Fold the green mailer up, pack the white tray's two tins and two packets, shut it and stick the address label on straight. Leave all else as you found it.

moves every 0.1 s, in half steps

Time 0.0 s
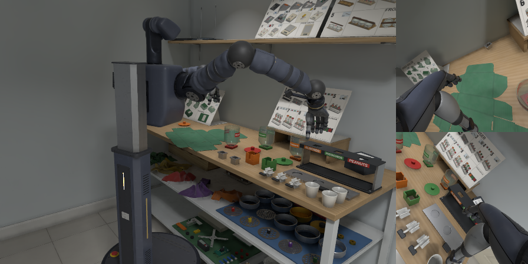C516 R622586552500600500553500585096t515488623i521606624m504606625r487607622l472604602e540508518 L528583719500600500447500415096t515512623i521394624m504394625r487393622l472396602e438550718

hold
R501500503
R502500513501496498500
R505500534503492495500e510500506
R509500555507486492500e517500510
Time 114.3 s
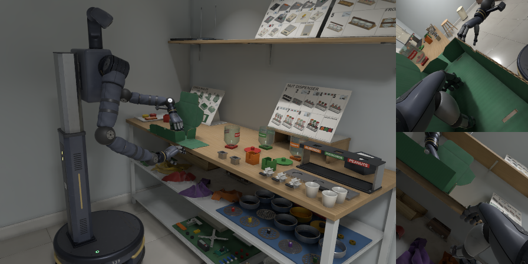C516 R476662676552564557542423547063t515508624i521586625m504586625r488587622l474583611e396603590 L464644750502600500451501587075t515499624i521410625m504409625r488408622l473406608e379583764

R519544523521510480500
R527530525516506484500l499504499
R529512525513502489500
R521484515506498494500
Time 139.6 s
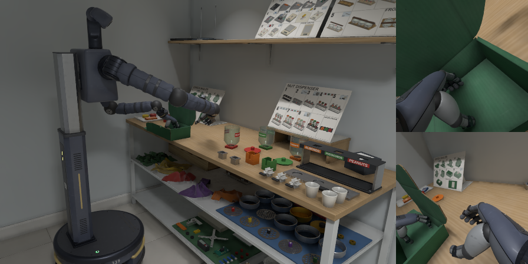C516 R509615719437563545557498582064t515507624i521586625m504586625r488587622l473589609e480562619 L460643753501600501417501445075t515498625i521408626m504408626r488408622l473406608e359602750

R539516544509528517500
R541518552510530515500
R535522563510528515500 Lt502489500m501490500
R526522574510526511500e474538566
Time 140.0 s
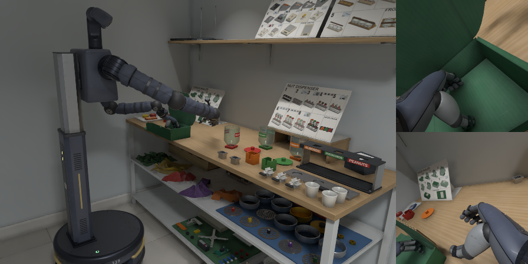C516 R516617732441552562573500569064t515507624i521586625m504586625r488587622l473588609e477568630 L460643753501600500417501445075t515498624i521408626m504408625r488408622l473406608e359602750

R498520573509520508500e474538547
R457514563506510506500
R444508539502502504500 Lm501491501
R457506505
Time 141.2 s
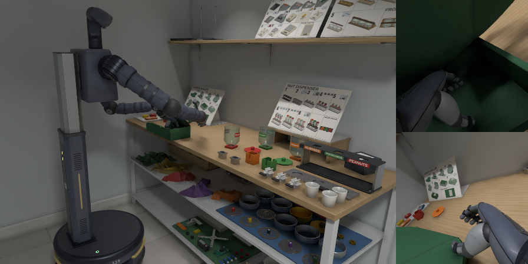C516 R496619736440547565573499568055t516516624i521586625m504586625r488587622l473588609e472576622 L460643753502600501417502445076t515498624i521408626m504407626r488408622l473406608e359602750

Rt499488500 Lt503489501m500494501
Rt499485500
Rt499483500
Rt499482499 Lm501494501
Rt499480499
Rt499479499 Lt504489501
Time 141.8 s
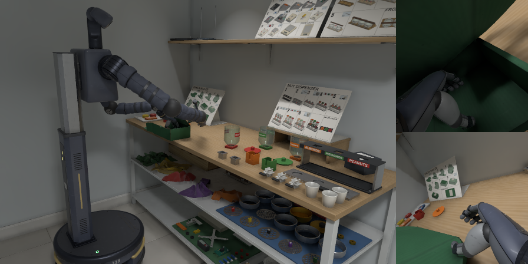C516 R496619736440547565573499568057t516514624i521586625m504586625r488587622l473588609e472576622 L460643753502600501416502445076t514499624i521408626m504407626r488408622l473406608e359602750

Rt498479499
Rt498478498 Lm501494501
R507508509499500502500t497477498 L499530502
R522504518t497477498e506492525
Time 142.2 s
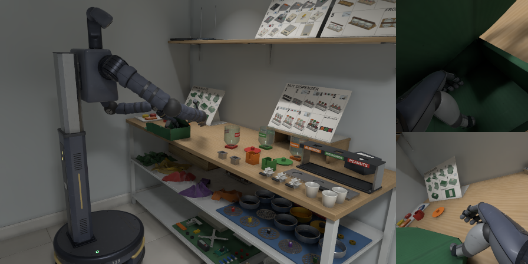C516 R497619737440546565573499568063t517509624i521586625m504586625r488587622l473588609e472576623 L460643753502600501416502445076t515498624i521408626m504407626r488408622l473406608e359602750

R533502522497502501500 Lm501495501
R542500523498504499500t496488497 Lt504489501
R543490521500502500500t497497498 L496512500501510503500
R540480519500498500500t498504499 L491486495501526503500
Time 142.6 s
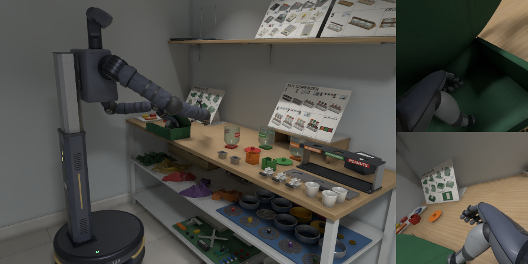C516 R505617741441547565574500567080t513492622i521586625m504586625r488587622l473588609e473574630 L459643753501600501415501448073t517495625i521408626m504405626r488408622l473406608e358601751

R533478515500496500500t501512502 L492476493502534501500m500498500e484482539
R521478508500496500500t502513502 L491478495504536500500t498504500m499503499
R510484503t502511502 L491490495506536501500t497509499m499505499
L493496496506536501500t497509499
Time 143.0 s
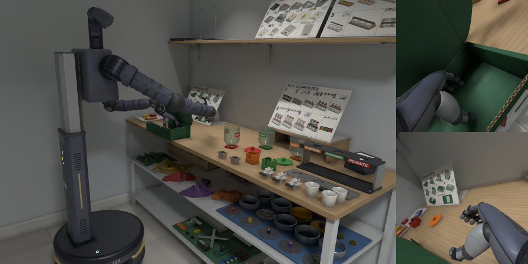C516 R510613743439547564572500569066t515505624i521586625m504586625r488587622l473588609e475571636 L458640752500600504404501472070t517492625i521408626m504406626r488408622l473406608e355598758

L497498498504536500500
L498500499504536500500
L499500502506536501500
L498500499507536500500
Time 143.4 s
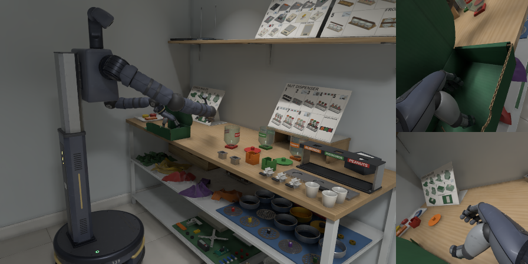C516 R510613743439547564572500569064t515507624i521586625m504586625r488587622l473588609e475570636 L457639752501600509400501500075t515497625i521408626m504408625r488408622l473406608e354594765

L498500499505536499500
L499502502505536499500
L501500505505536499500
L502502504505534499500
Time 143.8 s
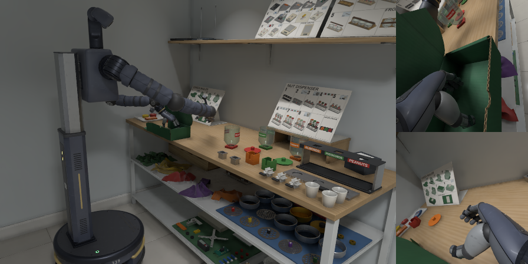C516 R510613743439547564572500569064t515507624i521586625m504586625r488587622l473588609e475570636 L457639753505599513404501528075t515497625i521408626m504408625r488408622l473406608e354589770

L502502504507534497500
L502502504507536497500
L503502507507536497500
L505500508505536496500
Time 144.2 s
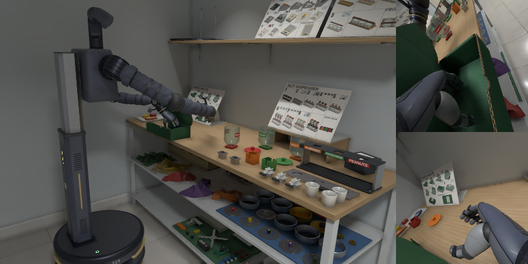C516 R510613743439547564572500569064t515507624i521586625m504586625r488587622l473588609e475570636 L458640754511598516415501552075t515497625i521408626m504408625r488408622l473406608e356585774

L503502507507536497500
L504502505507534497500
L502508504504528498500
L502518504501520498500
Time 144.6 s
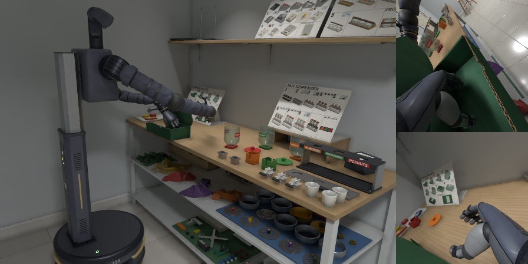C516 R510613743439547564572500569064t515507624i521586625m504586625r488587622l473588609e475571636 L460640755518597517431500572075t515497625i521408626m504408625r488408622l473406608e359582776

L502524501500516500500
L502524501500514500500
L501520503496508507500
L500522504490502517500i500499500
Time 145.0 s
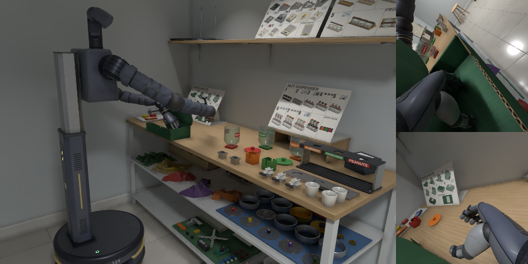C516 R510613743439547564572500569064t515507624i521586625m504586625r488587622l473588609e475570636 L460643755519597513438501579074t515497625i520409625m504408625r488408622l473406608e362582775

L502524504486500524500t500501500
L501526505485500526500
L500528504484500523500
L497530505484500523500i502497500
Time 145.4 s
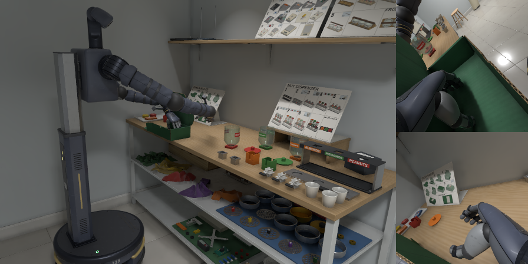C516 R510613743439547564572500569064t515507624i521586625m504586625r488587622l473588609e475571636 L461643755503600501438501579075t515499624i520410626m504408625r488408622l473406608e371580773

L495530504490500517500
Li500499500
L491528504499500506500t500497500i499501500
hold
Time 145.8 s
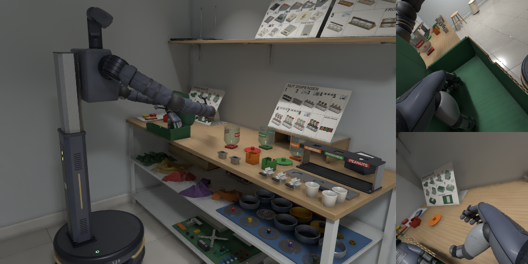C516 R510613743439547564572500569064t515507624i521586625m504586625r488587622l473588609e475571636 L461644755497600497438501579077t515500624i521407626m504409624r488408622l473406608e375579771

Lm501499502
Lt500497501
L492528502500500504500t500496501
hold
R506506506 Lt499495501
Lm501498503
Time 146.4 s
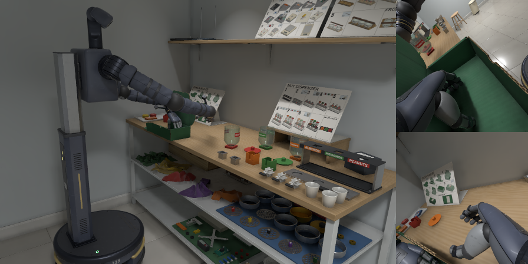C516 R510613743439547564572500569064t515507624i521586625m504586625r488587622l473588609e474571636 L461643755498600496438501579077t515500624i521408626m504409624r488408622l473406608e375579771

hold
hold
Lt499495500
hold
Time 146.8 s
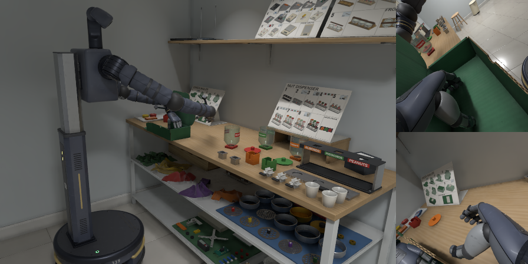C516 R510613743439547564572500569064t515507624i521586625m504586625r488587622l473588609e474571637 L461643755498600496438502579076t515499625i521408626m504409626r488408622l473406608e374579771

R491498495 Lt499494500
R475494483498498499500 L490530501
R467498478498494499500
R466502479499490502500 Lm501498501
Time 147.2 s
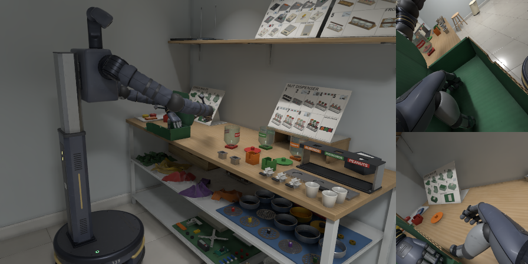C516 R505612740438548563571500570062t515509624i521586625m504586625r488587622l473588609e475571629 L461643755498600496438502579076t515499624i521408626m504408626r488408622l473406608e374579771

R463504487499486502500 Lt499494500
R459504494499486502500t500495500
R457504502500486500500t500492500e501500494
R460506509502486501500t500490500e501500503
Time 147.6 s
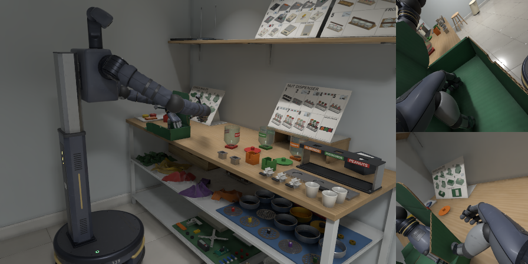C516 R496612738432548556564500577059t514512624i521586625m504586625r488587622l473588609e475571626 L461643756498600496438502579076t515499624i521408626m504407625r488408622l473406608e374579771

R473504510501490503500t501490500e501500505 Lt499494501
R490504508499496502500e501500503
Lt499493501m501499502
Rt502498500
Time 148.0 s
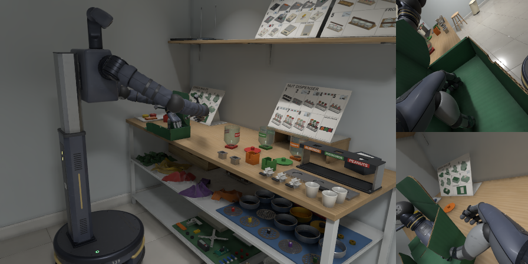C516 R492612738430547553560500580068t514504624i521586625m504586625r488587622l473588609e475571626 L461643756498600496438502579076t515499624i521408626m504408625r488408622l473406608e374579771

R501502503
R489504507t503500500
R474506512t503501500
R470506519t503502500
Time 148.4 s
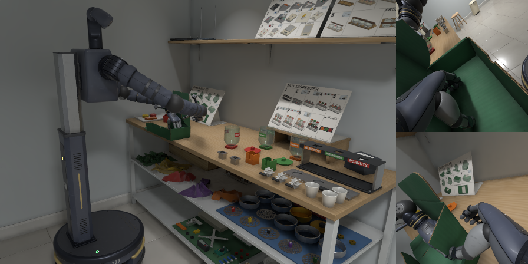C516 R488612740430547553560500580067t515504624i521586625m504586625r488587622l473588609e475571626 L461643756498600496438502579076t515499624i521408626m504408625r488408622l473406608e374579771

R473504526
R480504533t502502500 Lm501500502
R486502536t501504500i500496500m500497500r500497500l500499500
R491502530t500501500i500495500m500495500r500495500l500497500
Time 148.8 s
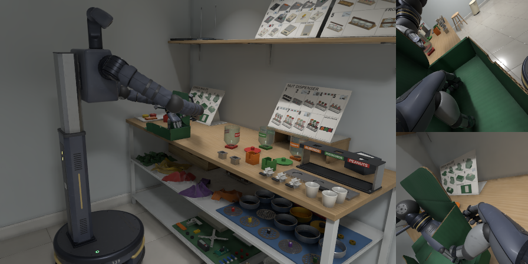C516 R484612745430547553560500580064t515506624i521586625m504586625r488587622l473588610e475572629 L461643756498600496438502579076t515499624i521408626m504408625r488408622l473406608e374579771

R499504521i500495500m500495500r500495500l500498500
R503504511i500495500m500495500r500495500l499501499 Lt499493500m501500501
Ri500495500m500495500r500495500l499503498
Ri500495500m500495500r500495500l499504498
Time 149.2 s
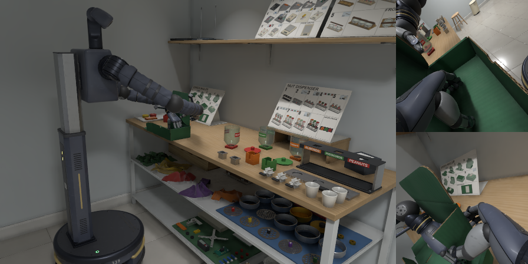C516 R484612748430547553560500580057t515506624i521578625m504578625r488579622l474582611e474572631 L461643756498600496438502579076t515499624i521408626m504408625r488408622l473406608e374579771

Ri500495500m500495500r500495500l499508498 Lt499492501
Rt500501500i500495500m500495500r500495500
Ri500495500m500495500r500495500
Ri500495500m500495500r500495500
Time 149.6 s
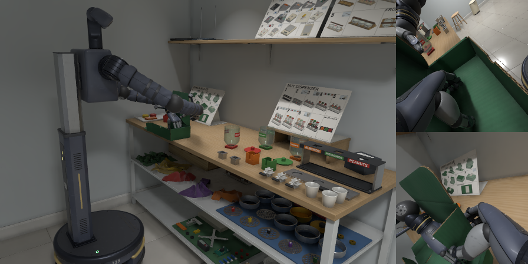C516 R484612748430547553560500580051t515506624i521572625m504572625r488573622l473590609e474572631 L461643756498600496438502579076t515498624i521408626m504407625r488408622l473406608e374579771

Ri500495500m500495500r500495500 Lm501501502
Ri500495500m500495500r500495500
Ri500495500m500495500r500495500
Ri500495500m500495500r500495500
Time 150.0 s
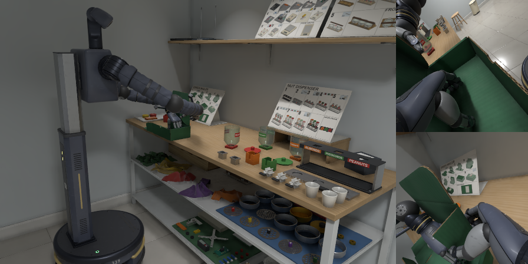C516 R484612748430547553560500580045t515506624i521567626m504566625r488567622l472590609e474572631 L461643756498600496438502579076t515498625i521408626m504408625r488408622l473406608e374579771

Ri500500499m500495500r500495500
Ri500501500m500495500r500495500
Rt501516500i500492498m500497499r500495500
Rt502531496i499484496m500494497l500499500 Lm501501501
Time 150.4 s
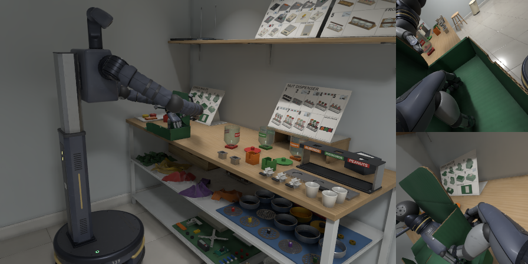C516 R484612748430547553561500580038t515511624i521565625m504564626r488561622l472590609e474572631 L461643756498600496438502579076t515499625i521408626m504408625r488408622l473406608e374579771

Rt503542491i499479493m500490495r500494498
Rt502531492i499479492m500489495r500492497l500498500
Rt502523492i499475491m501484495r501493497l500498501 Lt499492500
Rt501513495i499473490m501483495r500500501l500497501 Lm501502502
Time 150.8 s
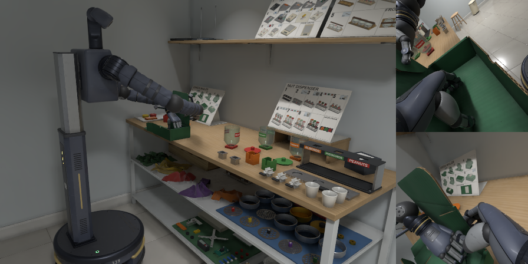C516 R484613748430547554561500579004t517538620i523558624m504556624r488554620l472588610e474572632 L461643755498600496439501579076t515498624i521408626m504407625r488408622l473406608e374579771

R498502499t500514494r500501501
Rr500499500l501500500
Rt500517493r500497499l500501500 Lm500502502
hold
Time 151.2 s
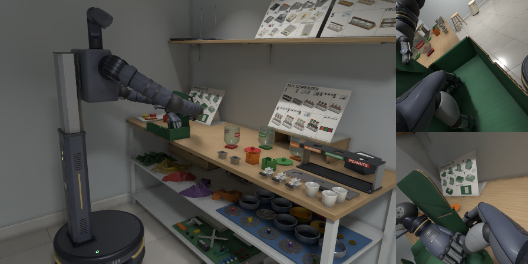C516 R484612748430547554561500579004t516535621i520555625m504554625r488553620l472587610e474572632 L461643755498600496439502579076t514499624i521408626m505408625r488408622l473406608e374579771

Rl500501500 Lt500491501
Rt500514495i499482492m501490495
Rt500506498i500493497m500496498 Lt500490501
Rt500499500i500501500m500501500r500501500
Rt500498500i500502500m499502500r500503500l500502499
Rt500496500i500502499m500502499r500504500l500503499
Rt500496500i500502499m500503499r500505500 Lm499502502
